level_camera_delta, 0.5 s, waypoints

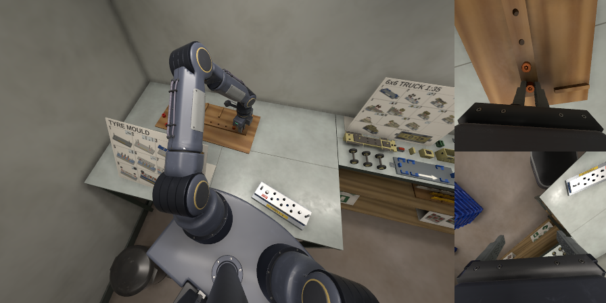R 557 419 -14, 0 100 0, -62 0 78, 110. L 75 762 548, 0 100 0, 56 1 83, 17. Base. Head 35 61. Camera 1577, 0 88 48, 100 0 0

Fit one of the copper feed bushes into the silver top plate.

R500500500 L502465497500500500483 B500500500 E499499
